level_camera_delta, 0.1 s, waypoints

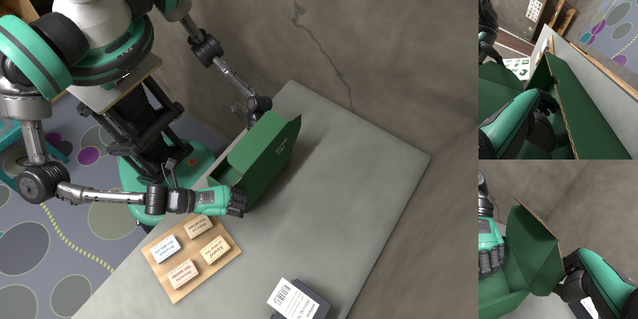R 1 797 297, 55 83 5, 83 -55 7, 7, tips 14 37 124, 21 58 125, 4 59 126, -13 60 121, -28 61 109. L 57 938 478, 30 92 -25, 56 4 83, 46, tips 13 -20 123, 19 -83 125, 4 -80 125, -12 -81 121, -27 -83 109. Base. Camera 1755, 1 88 48, 100 -1 0

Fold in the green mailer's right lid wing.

R481511529500507500512t501491501i500503500m500503500r500503500l500503500 L503516503503500499505t502505501i502501501m500500500r500500500l500500500 B500500500
